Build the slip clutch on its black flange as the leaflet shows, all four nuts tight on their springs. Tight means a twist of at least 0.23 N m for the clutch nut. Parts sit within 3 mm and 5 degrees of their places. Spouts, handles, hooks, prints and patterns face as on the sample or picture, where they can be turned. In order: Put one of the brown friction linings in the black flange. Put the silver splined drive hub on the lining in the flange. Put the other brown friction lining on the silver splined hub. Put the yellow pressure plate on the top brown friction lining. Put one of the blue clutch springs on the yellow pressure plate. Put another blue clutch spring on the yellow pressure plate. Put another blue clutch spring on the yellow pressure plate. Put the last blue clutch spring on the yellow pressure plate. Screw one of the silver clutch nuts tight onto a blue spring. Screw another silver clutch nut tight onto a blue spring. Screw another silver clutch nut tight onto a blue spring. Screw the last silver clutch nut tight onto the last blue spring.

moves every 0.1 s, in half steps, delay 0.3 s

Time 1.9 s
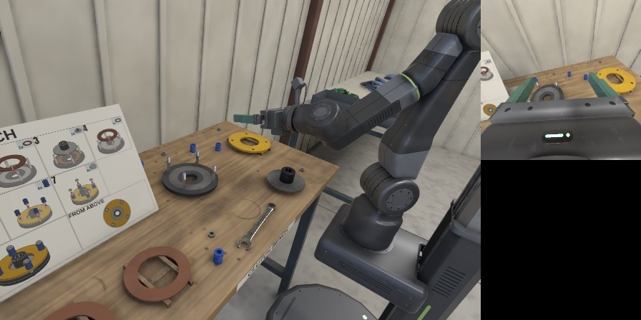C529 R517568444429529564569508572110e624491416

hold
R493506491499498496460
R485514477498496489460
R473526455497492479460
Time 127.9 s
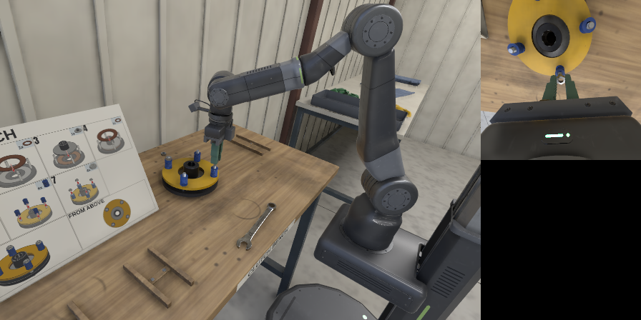C529 R496609440500600500530500595016e573502419

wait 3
R504498501
R506496501
hold
hold
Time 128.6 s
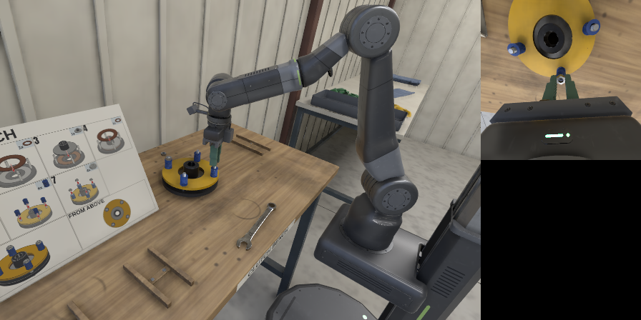C529 R495610440500600500528500596016e572503419

R502500500
hold
hold
hold
hold
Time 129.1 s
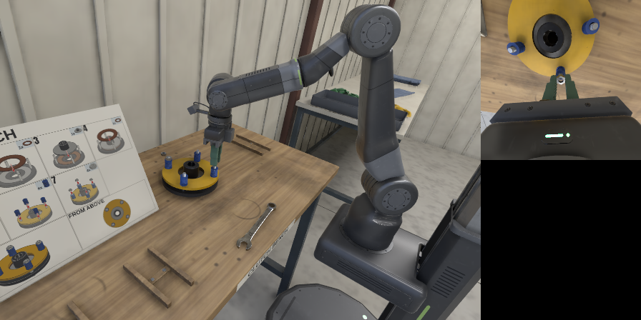C529 R496610440500600500528500596016e572502419

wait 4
R502500500
R502502500
R502504500
R504506501
R504506501
R502506500
R502506500
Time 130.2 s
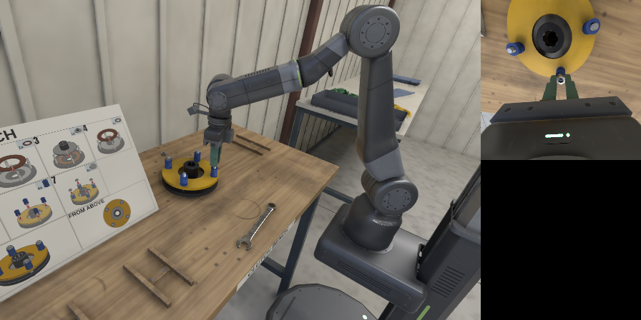C529 R496610440500600500528500596016e572503419

R502504500
R502500500
hold
hold
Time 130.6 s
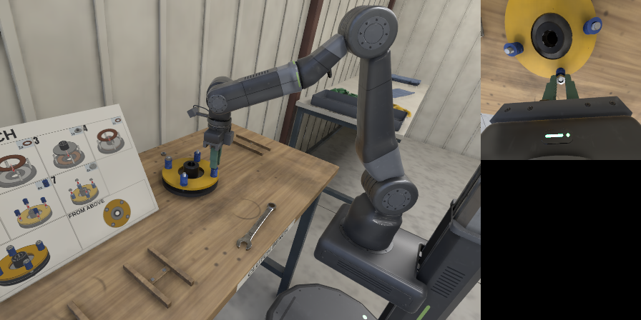C529 R496612440500600500528500596016e571503419

R502500500500546500500
R502500500500592500500
R502500500500608502500
R502500500500608502500
R502500500500608500500
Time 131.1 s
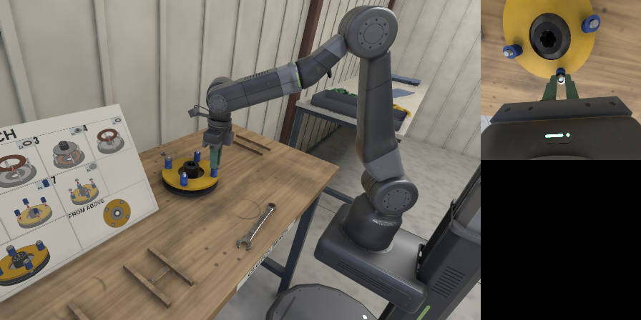C529 R496612440500600500541500591016e571503419

R502500500500610500500
R502500500500610500500
R502500500500610500500
R502500500500610500500
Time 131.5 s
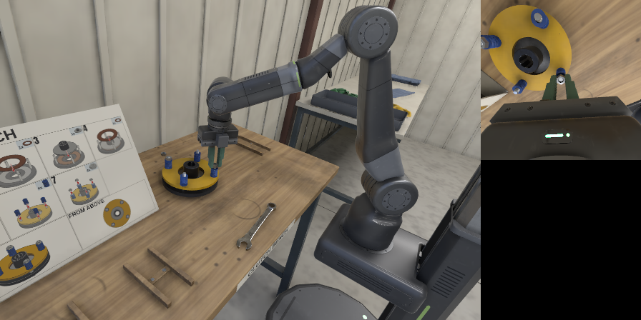C529 R496612440500600500595500532016e571503419

R502500500500608500500
R502500500500608500500
R502500500500610500500
R502500500500610500500
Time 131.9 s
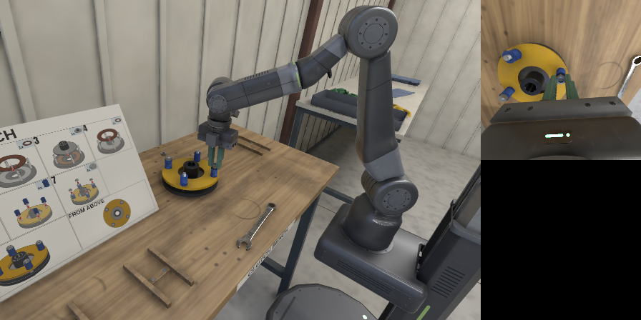C529 R496612440500600500592500460016e571503419

R502500500500610500500
R502500500500610500500
R502500500500608500500
R502498500500608500500
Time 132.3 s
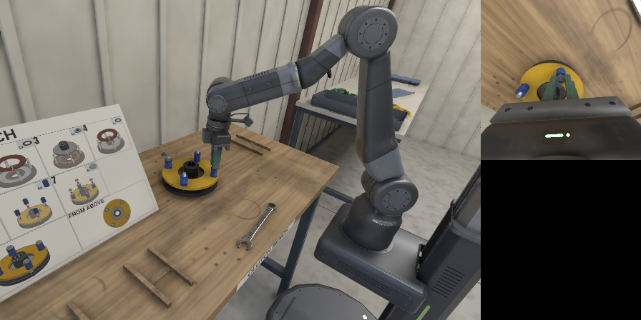C529 R496612440500600500522500402016e571503419

R502498500500610500500
R502498500500610500500
R502498500500610500500
R502498500500608500500
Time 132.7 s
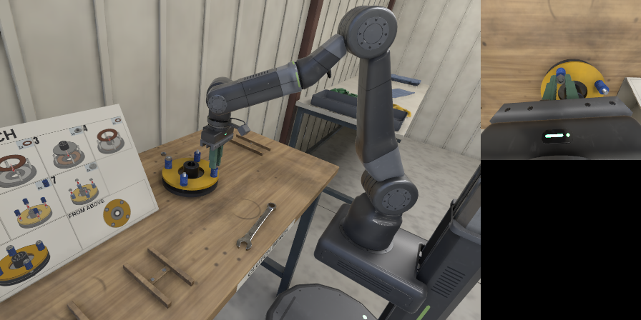C529 R496612440500600500452500413016e571503419

R502498500500608500500
R502498500500610500500
R502498500500610500500
R502498500500610500500
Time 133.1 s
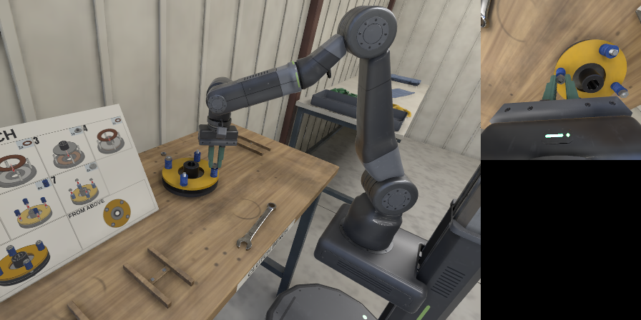C529 R496612440500600500401500487016e570503419

R502498500500610500500
R502498500500608500500
R502498500500602500510
R502498500500564500509
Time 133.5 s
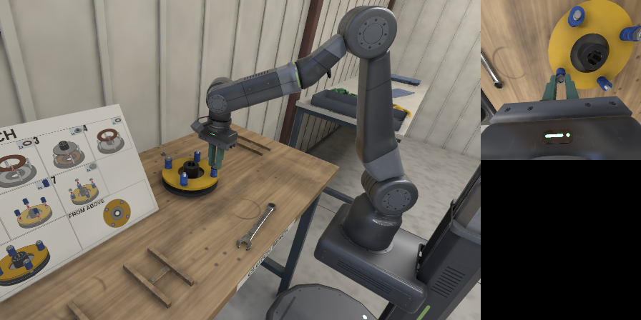C529 R496613440500600500424500565016e571503419

R502498500500522500500
hold
hold
hold
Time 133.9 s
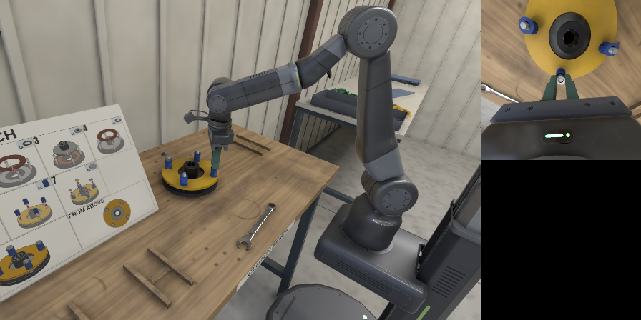C529 R496613440500600500483500599016e571503419

R504498501500492500500
R504498501500452500500
R502498500500408500500
R502500500500388500500
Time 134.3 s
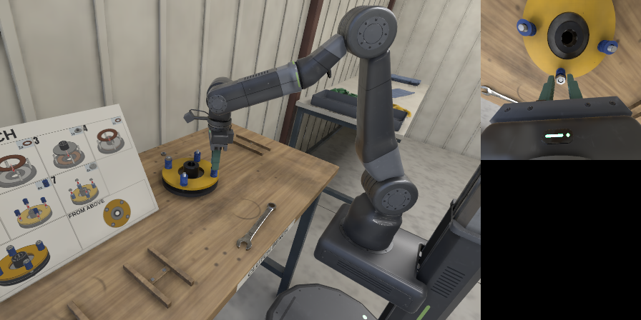C529 R496612440500600500484500599025e571503419

R502500500500386500500
R502498500500386500500
R502498500500386502500
R502498500500386502500
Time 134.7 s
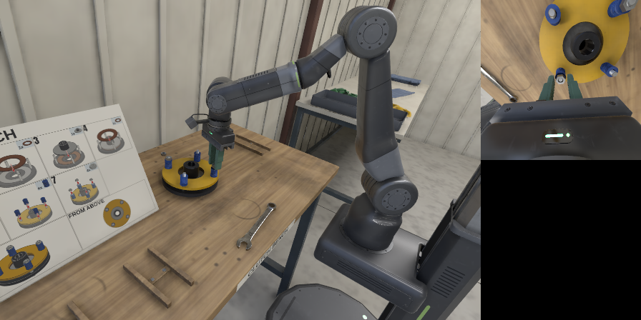C529 R496613440500600500433500574025e571503419

R504498501500386500500
R502498500500386500500
R502498500500386500500
R502498500500384500500
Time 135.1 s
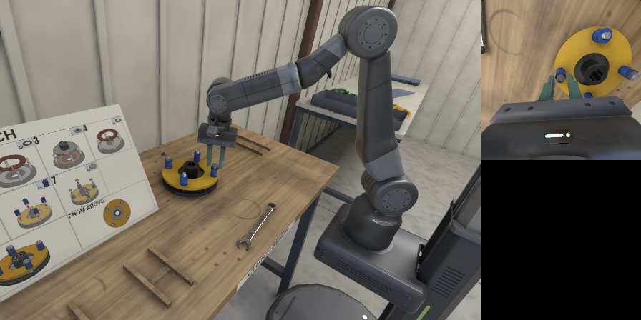C529 R496613440500600500400500496025e571503419

R502498498500384500500
R502500498500386500500
R502500500500386500500
R502498500500386500500
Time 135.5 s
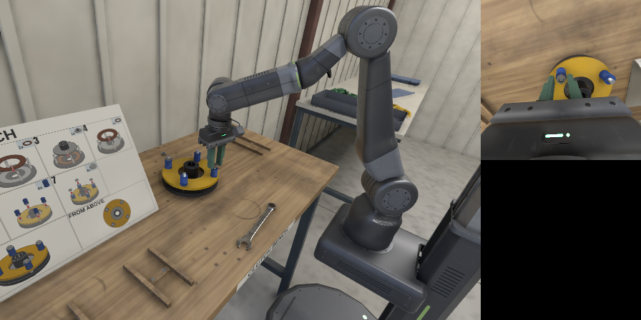C529 R496612440500600500430500428025e571503419

R504498501500386500500
R504498501500386500500
R502498500500386500500
R502498500500386502500
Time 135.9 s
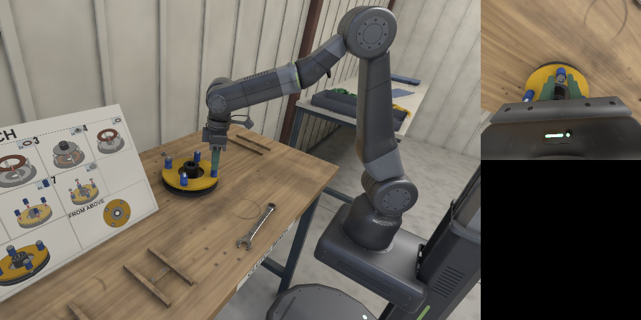C529 R496613440500600500521500402025e570503419

R502498500500386502500
R502498500500386500500
R502498500500384500500
R502500500500384500500
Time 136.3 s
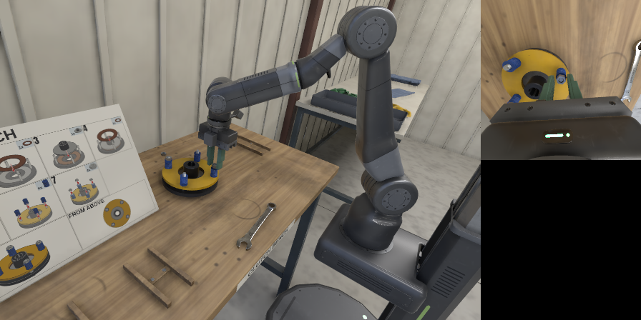C529 R496612440500600500583500444025e571503419

R504498501500394500475
R502498498500434502500
hold
hold
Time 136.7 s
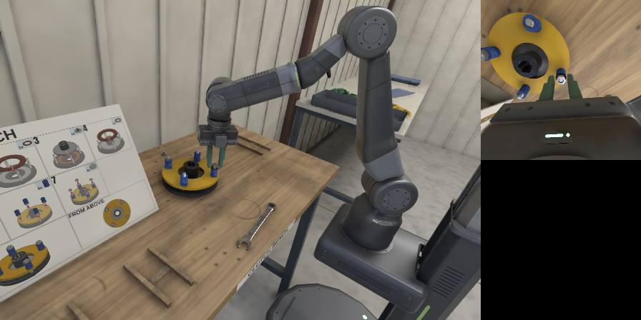C529 R496612440500600500596500528025e570503419

R502498500500500500500
hold
hold
hold
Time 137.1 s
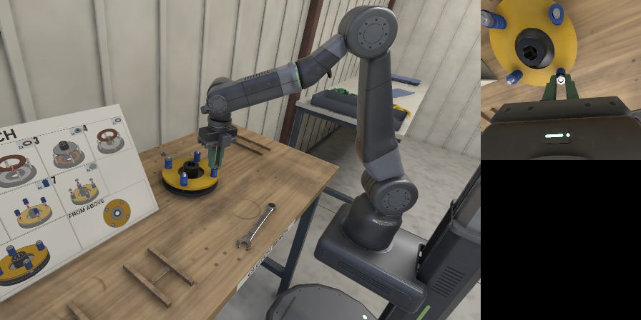C529 R496612440500600500577500563016e571503419

R502498500500548500500
R502498500500598500500
R502498500500614500500
R502498500500614500500
R502498500500614500500
R502498500500614500500
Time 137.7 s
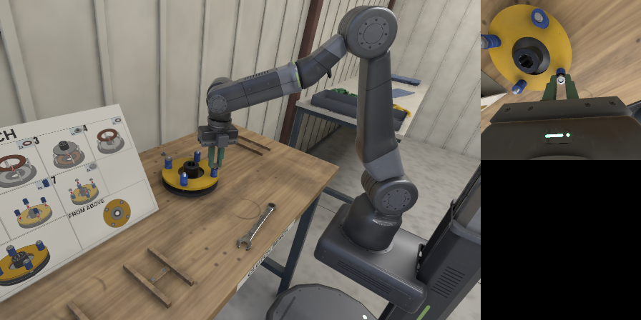C529 R496613440500600500595500532016e571503419

R502498500500614500500
R502498500500614500500
R502498500500614500500
R502498500500614500500
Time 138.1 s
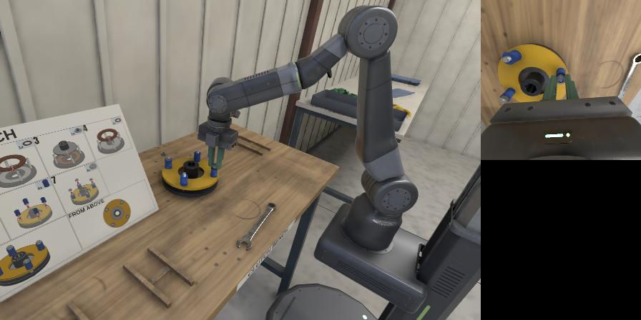C529 R496613440500600500591500457016e571503419

R502498500500614500500
R502498500500616500500
R502498500500616500500
R502498500500614500500
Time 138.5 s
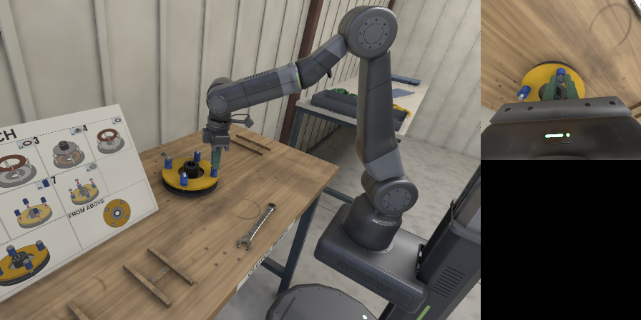C529 R496613440500600500515500401016e571503419

R502498500500614500500
R502498500500614502500
R502498500500614502500
R502498500500614500500
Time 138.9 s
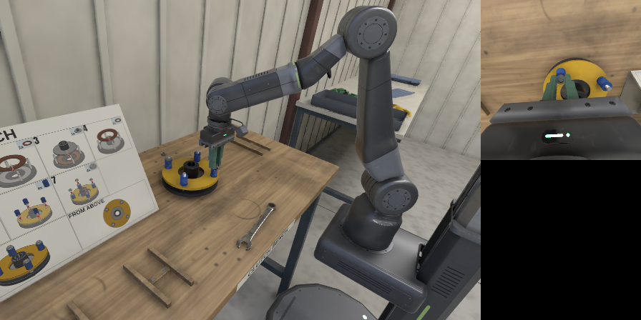C529 R496613440500600500442500418016e570503419

R502498500500614500500
R502498500500616502500
R502498500500616502500
R502498500500614500500
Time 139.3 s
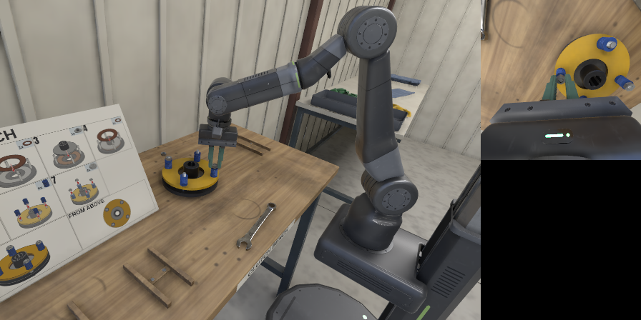C529 R496613440500600500400500502016e570503419

R502498500500614500500
R502498500500606500510
R502498500500566500509
hold
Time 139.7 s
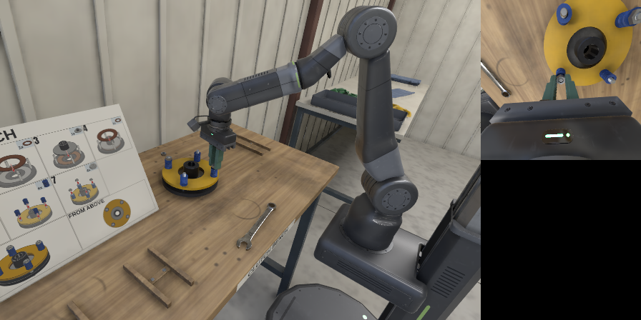C529 R496613440500600500438500578016e570503419

R502498500500504500500
R504500501500492500500
R504500501500450500500
R502498500500408500500
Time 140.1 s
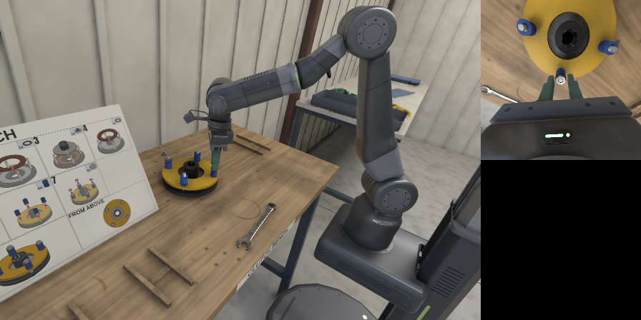C529 R496613440500600500484500599026e570503419

R502498500500390500500
R502498500500386502500
R502498500500386502500
R502498500500386500500
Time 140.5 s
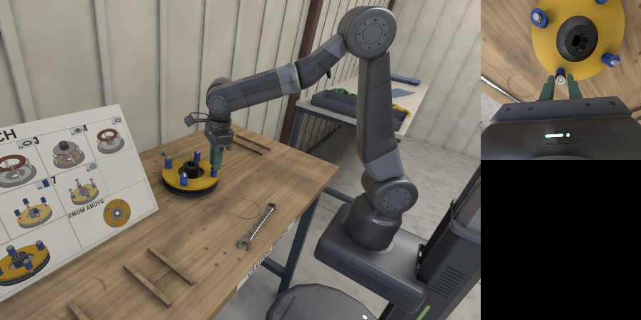C529 R496613440500600500450500587025e570503419

R502498498500386500500
R502498498500386500500
R504498501500384500500
R504500501500384500500
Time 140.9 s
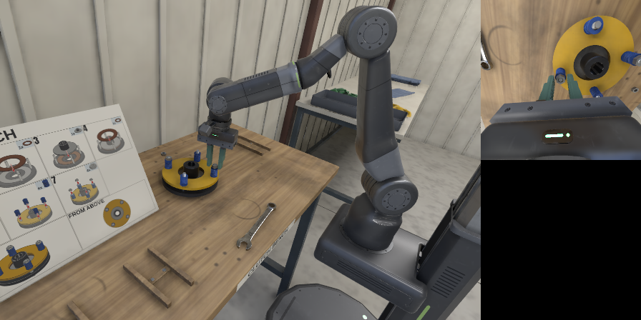C529 R496613440500600500402500518025e570503419

R502500500500386500500
R502498500500386500500
R502498500500386500500
R502498500500386500500
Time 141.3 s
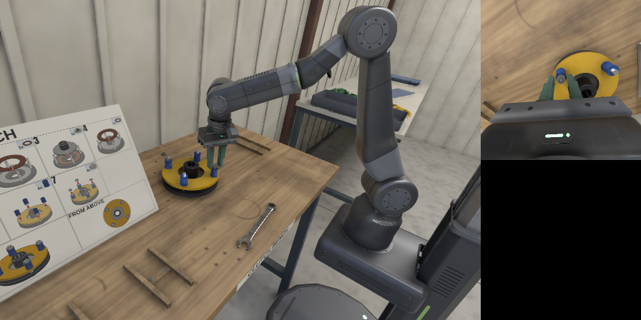C529 R496613440500600500423500436025e571503419

R502498500500386500500
R502498500500386500500
R502498500500386500500
R504498501500386500500
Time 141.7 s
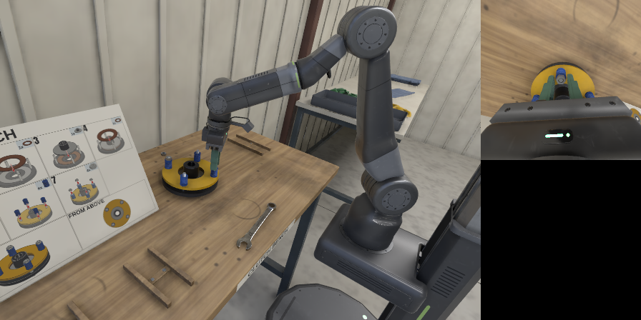C529 R496613440500600500500500400025e570503419

R504500501500386500500
R502498500500384502500
R502498500500384502500
R502498500500386500500
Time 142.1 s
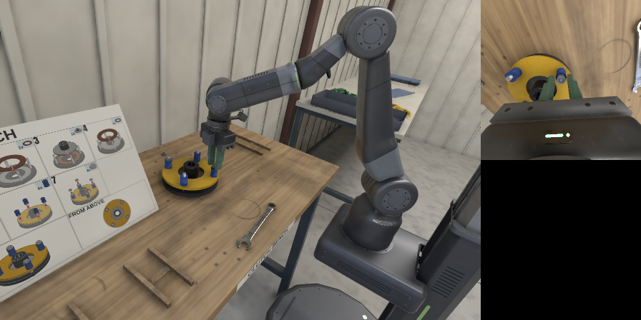C529 R496613440500600500569500427025e570503419

R502498500500386500500
R502498500500394500475
R504498501500434500500
hold
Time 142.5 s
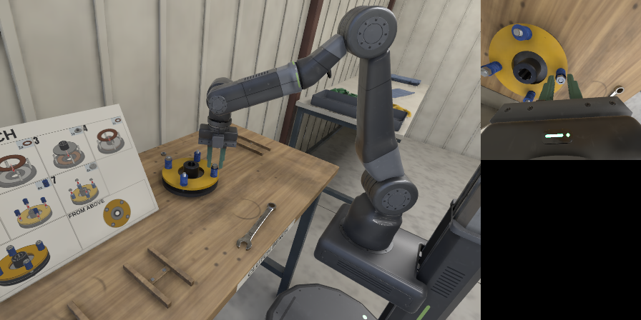C529 R496613440500600500599500517025e570503419

hold
R502500500500500500500
hold
hold
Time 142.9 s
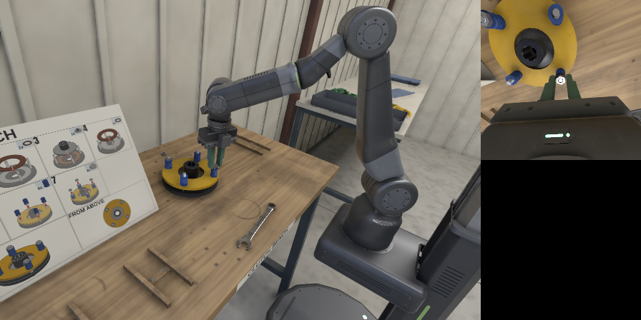C529 R496613440500600500578500563021e570503419

hold
R502500500500548500500
R502500500500596500500
R502500500500614500500
R502500500500614500500
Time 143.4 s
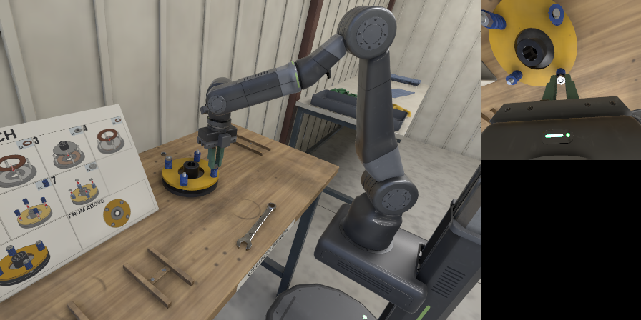C529 R496613440500600500577500563016e570503419

R502500500500614500500
R502500500500614500500
R502500500500614500500
R502500500500614500500
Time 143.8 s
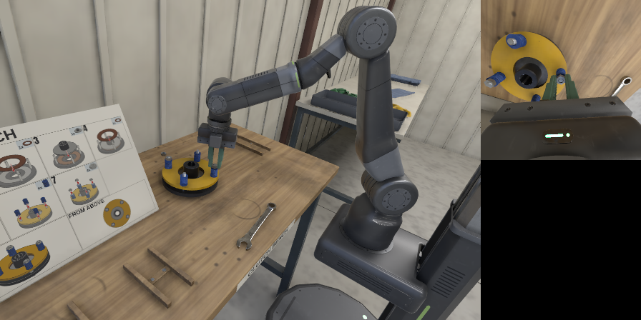C529 R496613440500600500598500478016e570503419

R502500500502616500500
R502500500502616500500
R502500500500614500500
R502500500500614500500
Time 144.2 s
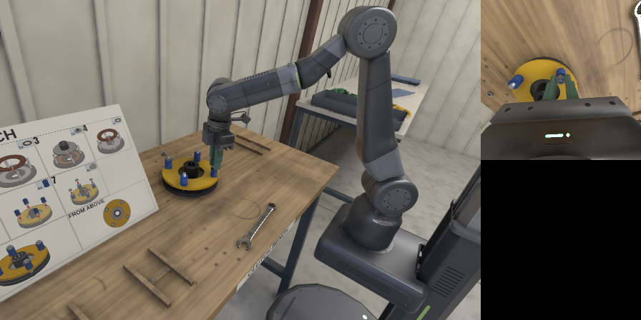C529 R496613440500600500546500411016e570503419

R502500500500614500500
R502500500500614500500
R502500500500614500500
R502500500500614500500
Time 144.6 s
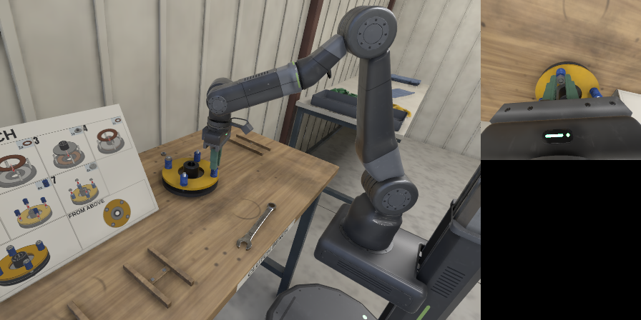C529 R496613440500600500462500408016e570503419

R502500502500616500500
R502500502500616500500
R502500502500614500500
R502500502500614500500
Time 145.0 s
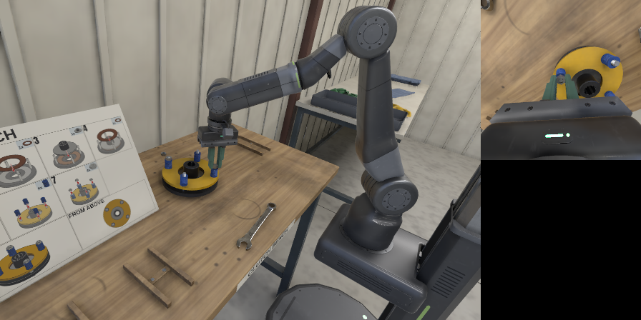C529 R496613440500600500405500470016e570503419

R502500500500614500500
R502500500500614500500
R502500500500614500500
R504500501500606500510
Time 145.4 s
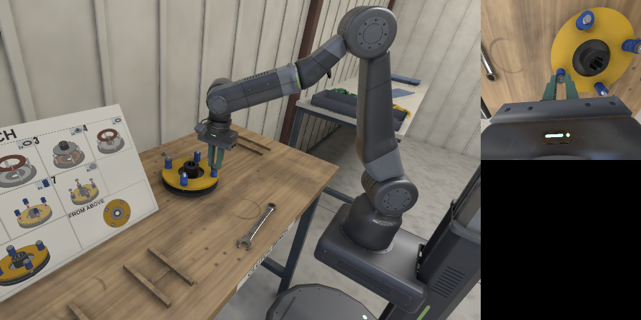C529 R496613440500600500416500554016e570503419

R504500501500566500509
R504498501500524500500
hold
hold
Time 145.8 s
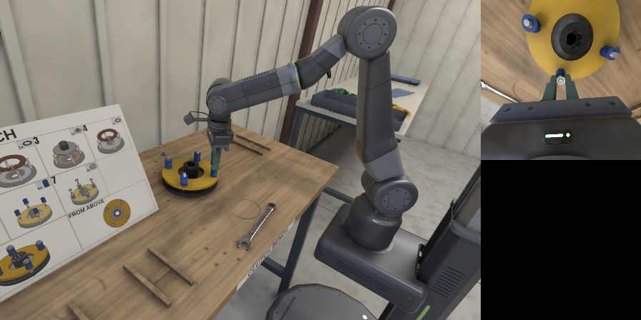C529 R496613440500600500480500598016e570503419

R502498500
R502498500500492500500
R502498500500452500500
R502500500500408500500
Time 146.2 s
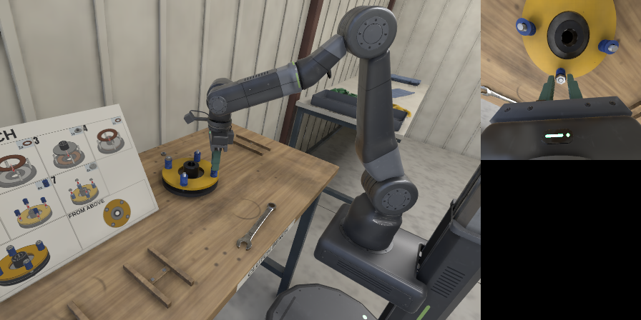C529 R496613440500600500484500599025e570503419

R502500500500388500500
R502498500500386500500
R502498500500386500500
R502498500500386500500
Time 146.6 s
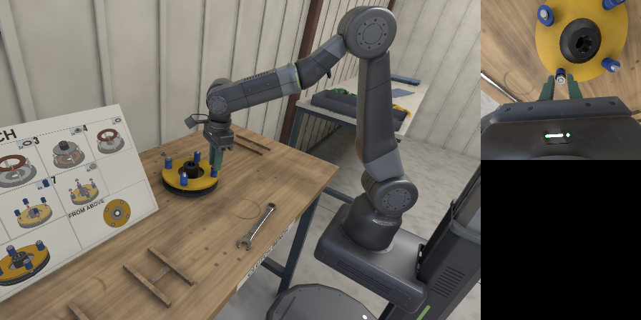C529 R496613440500600500441500581025e570503419

R502498500500386500500
R502498500500386500500
R502498500500384500500
R502498500500384500500
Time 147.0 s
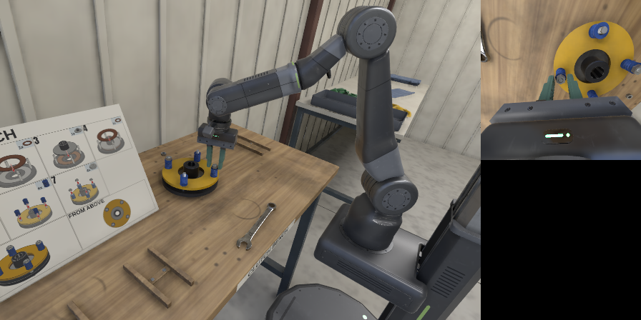C529 R496613440500600500400500507025e570503419

R504498501498386500500
R504500501500386500500
R502500500500386500500
R502498498500386500500
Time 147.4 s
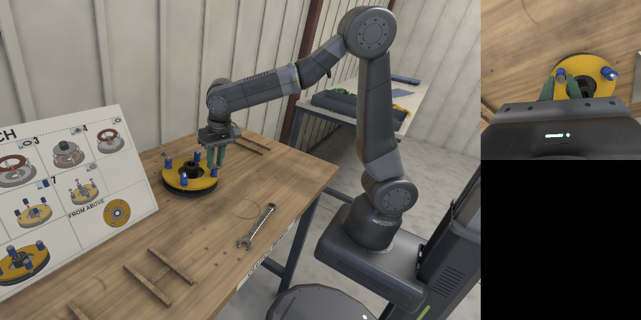C529 R496613440500600500423500436025e570503419

R502498500500386500500
R502498500500386500500
R502498500500386500500
R502498500500386500500
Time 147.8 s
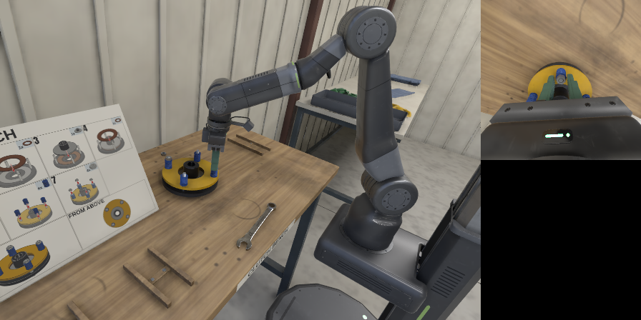C529 R496613440500600500511500401025e570503419

R504498501500386500500
R504500501500386500500
R502498500500386500500
R502498500500384502500
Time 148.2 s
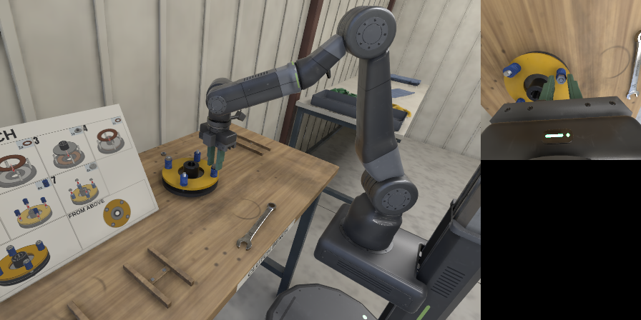C529 R496613440500600500583500444025e570503419

R502498498500384502500
R502498500500394500475
R502498500500434500500
hold
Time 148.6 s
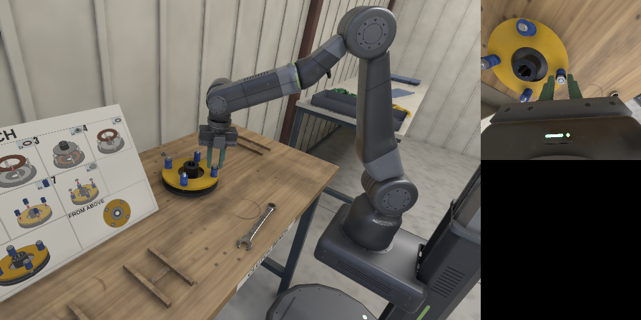C529 R496613440500600500596500528025e570503419

hold
R502498500500500500500
hold
hold
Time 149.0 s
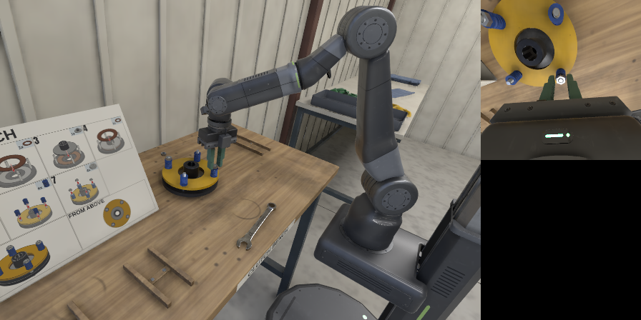C529 R496613440500600500578500563024e570503419

hold
R502498500500548500500
R502500500500598500500
R502500500500614500500
R502500500500614500500
R502500500500614500500
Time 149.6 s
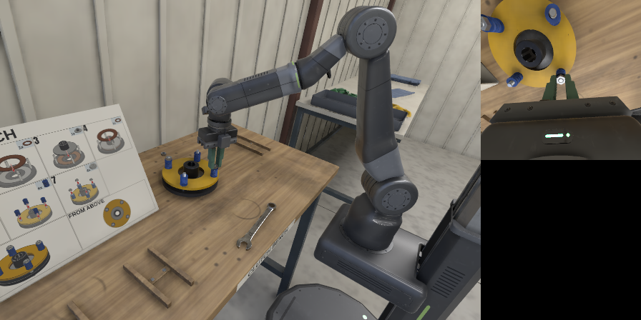C529 R496613440500600500586500551016e570503419

R502500500500614500500
R502500500500614500500
R502500500500614500500
R502500500500614500500
